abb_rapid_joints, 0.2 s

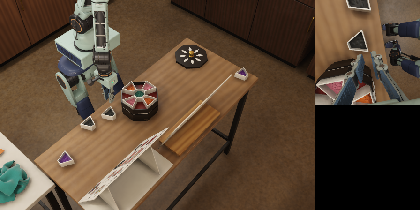R joints -4 20 -32 140 25 26 39, 307 -130 110, -1 1 -100, -100 -4 1, 20. Torso joints 412. Base. Camera 1229 -830 1479, -41 47 -78, 75 66 1
MoveAbsJ [-4.0,20.3,-31.6,139.5,25.1,25.8,38.7], vmax, fine, tool0;
g_MoveTo 20.0;
Set_torso [411.8];
Set_base [0.0,0.0,0.0];

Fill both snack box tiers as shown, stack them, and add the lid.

MoveAbsJ [5.0,25.1,-26.6,138.4,30.3,22.0,29.3], vmax, fine, tool0;
